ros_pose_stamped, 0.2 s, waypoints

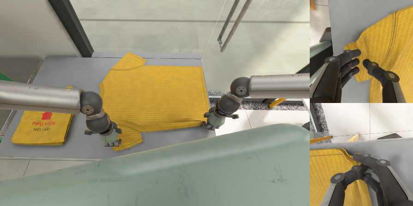R 307 -348 39, 0 0 -100, -98 21 0, 0, tips 0 5 139, 23 -8 140, 0 15 150, -23 -7 141. L 320 144 68, 0 0 -100, 98 -20 0, 6, tips 0 12 144, 23 -10 146, 0 -12 147, -23 -10 147. Base. Head -11 62. Camera 117 -14 753, 46 -9 -88, -20 -98 0
right_pose: {position: {x: 0.3075, y: -0.3479, z: 0.0387}, orientation: {x: -0.629, y: 0.778, z: -0.002, w: 0.000}}
right_gripper: {position: 0.0000}
right_thumb: {thumb_x: 0.0000, thumb_y: 0.0054, thumb_z: 0.1385}
right_index: {index_x: 0.0230, index_y: -0.0077, index_z: 0.1405}
right_middle: {middle_x: 0.0000, middle_y: 0.0155, middle_z: 0.1498}
right_ring: {ring_x: -0.0230, ring_y: -0.0068, ring_z: 0.1408}
left_pose: {position: {x: 0.3201, y: 0.1440, z: 0.0681}, orientation: {x: 0.774, y: 0.633, z: 0.002, w: 0.000}}
left_gripper: {position: 0.0061}
left_thumb: {thumb_x: 0.0000, thumb_y: 0.0121, thumb_z: 0.1441}
left_index: {index_x: 0.0230, index_y: -0.0101, index_z: 0.1464}
left_middle: {middle_x: 0.0000, middle_y: -0.0117, middle_z: 0.1474}
left_ring: {ring_x: -0.0230, ring_y: -0.0101, ring_z: 0.1466}
base: {forward: 0.0000, left: 0.0000, turn_left: 0.000}
head: {pan: -0.198, tilt: 1.082}

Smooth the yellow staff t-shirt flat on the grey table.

right_thumb: {thumb_x: 0.0000, thumb_y: 0.0174, thumb_z: 0.1304}
right_index: {index_x: 0.0230, index_y: -0.0072, index_z: 0.1401}
right_middle: {middle_x: 0.0000, middle_y: -0.0105, middle_z: 0.1388}
right_ring: {ring_x: -0.0230, ring_y: -0.0079, ring_z: 0.1402}
left_pose: {position: {x: 0.3194, y: 0.1436, z: 0.0644}, orientation: {x: 0.774, y: 0.633, z: 0.002, w: 0.000}}
left_gripper: {position: 0.0129}
left_thumb: {thumb_x: 0.0000, thumb_y: 0.0165, thumb_z: 0.1448}
left_index: {index_x: 0.0230, index_y: -0.0137, index_z: 0.1464}
left_middle: {middle_x: 0.0000, middle_y: -0.0145, middle_z: 0.1471}
left_ring: {ring_x: -0.0230, ring_y: -0.0139, ring_z: 0.1465}
head: {pan: -0.196, tilt: 1.081}
